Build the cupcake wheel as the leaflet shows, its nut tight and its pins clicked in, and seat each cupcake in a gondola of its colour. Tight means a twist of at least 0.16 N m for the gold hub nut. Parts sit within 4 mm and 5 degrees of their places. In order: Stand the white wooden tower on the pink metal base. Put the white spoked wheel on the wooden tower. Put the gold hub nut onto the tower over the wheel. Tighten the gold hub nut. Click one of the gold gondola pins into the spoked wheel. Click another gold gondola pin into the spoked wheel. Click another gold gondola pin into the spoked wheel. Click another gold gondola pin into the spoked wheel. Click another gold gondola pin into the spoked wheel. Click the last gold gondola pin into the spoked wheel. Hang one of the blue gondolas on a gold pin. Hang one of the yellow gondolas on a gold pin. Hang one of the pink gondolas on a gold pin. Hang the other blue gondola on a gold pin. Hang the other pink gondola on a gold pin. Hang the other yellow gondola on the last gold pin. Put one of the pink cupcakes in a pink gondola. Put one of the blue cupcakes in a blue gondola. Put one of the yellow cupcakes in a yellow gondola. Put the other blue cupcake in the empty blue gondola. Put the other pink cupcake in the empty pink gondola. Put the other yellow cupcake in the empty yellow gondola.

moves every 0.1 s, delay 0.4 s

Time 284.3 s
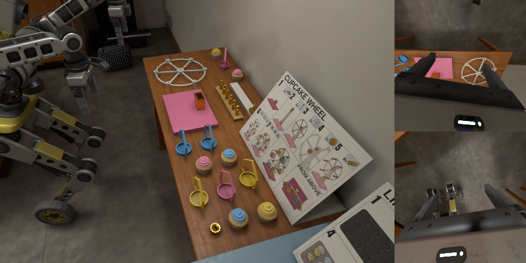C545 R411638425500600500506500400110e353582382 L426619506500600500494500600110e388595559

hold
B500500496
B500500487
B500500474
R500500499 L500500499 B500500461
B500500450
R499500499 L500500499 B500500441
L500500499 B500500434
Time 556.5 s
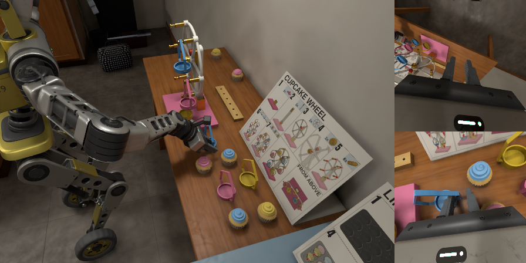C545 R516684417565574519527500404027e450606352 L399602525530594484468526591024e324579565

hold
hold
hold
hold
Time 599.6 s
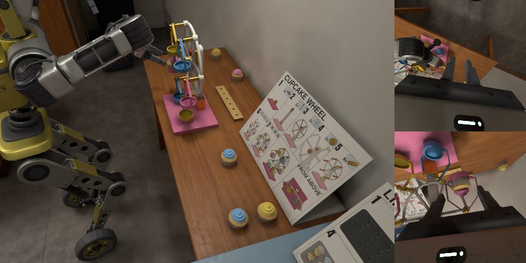C545 R463640499576562521475499597082e457581431 L399602525530594484468526591024e324579565

R510506447502509516500e511505441
R511507446502510516500e506507438
R512506447502510515500
R513506448502510514500
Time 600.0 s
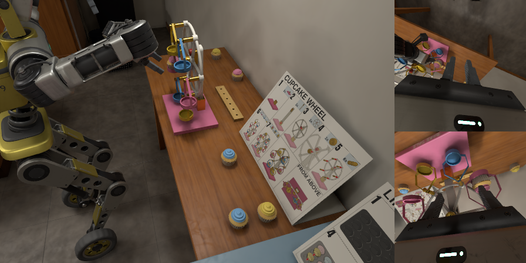C545 R466641479563576514488492599082e463581412 L399602525530594484468526591024e324579565

R513507448502511513500
R514508448502512510500
R516508448502513508500
R517509448502514506500e477513452
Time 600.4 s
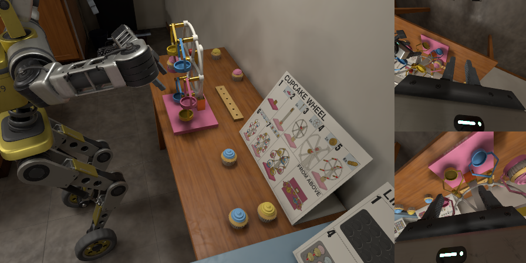C545 R470643458548587510503488599082e463585384 L399602525530594484468526591024e324579565

R518509449501514504500
R520509450501515500500
R521511450501517498500
R522512450500517496500
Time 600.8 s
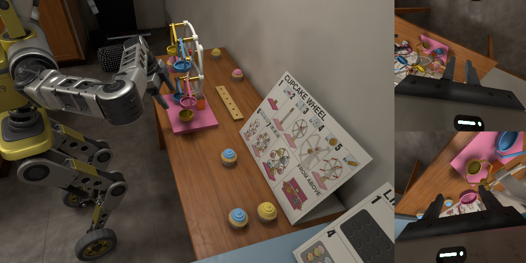C545 R478647432537593504526485595082e455592360 L399602525530594484468526591024e324579565

R524512451498516495500
R525513452496515495500
R527514452495514496500
R528514453494513496500
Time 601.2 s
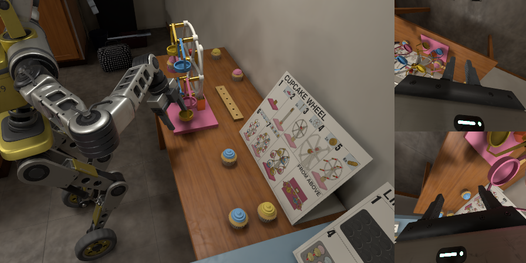C545 R487651413540592497546483587082e443600345 L399602525530594484468526591024e324579565

R528514454493511496500
R529514455491510497500
R531515455489509497500
R531515457489508497500
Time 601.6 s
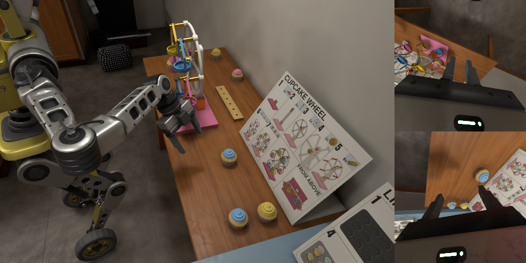C545 R499658391543588482563485576082e437603340 L399602525530594484468526591024e324579565

R530515459489507498500e512498509
R527515464490506498500e514496511 Le500498499
R524515469492505498500
R519513476495503499500
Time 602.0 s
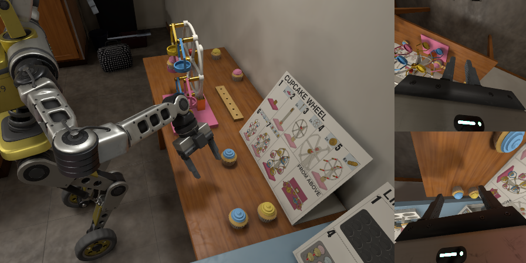C545 R512664371543582463573493568082e439604341 L399602525530594484468526591024e324579565

R513512483497502499500
R509508490498501499500
R505505495
R502503498
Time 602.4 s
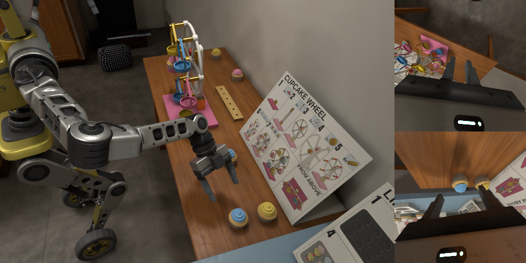C545 R522671356541577450578500563082e444603346 L399602525530594484468526591024e324578565

hold
hold
hold
hold
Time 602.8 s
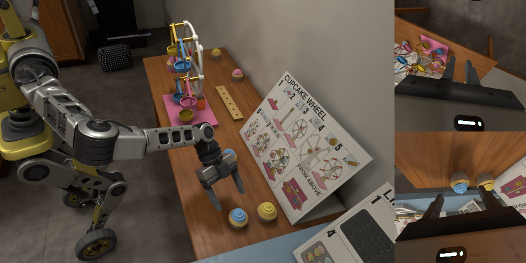C545 R525674353541575448579500562082e446604347 L399602525530594484468526591024e324578565

R504506496
R507512492
R509518489
R510520487
R509518487
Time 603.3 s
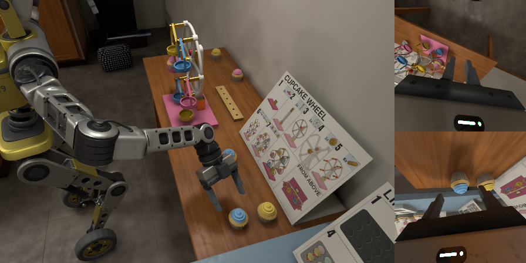C545 R525675353541575448578500562082e446604348 L399602525530594484468526591024e324578565

R508514491
R505509494
R503506496
hold
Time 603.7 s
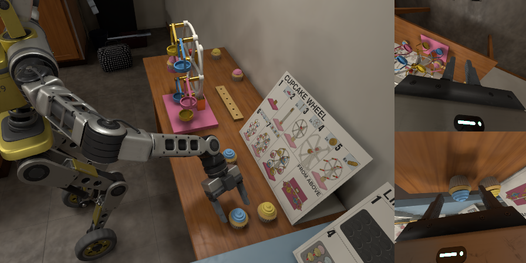C545 R530683347541575448579500562082e449606351 L399602525530594484468526591024e324578565

R501501500
hold
R500500500500500500473
hold
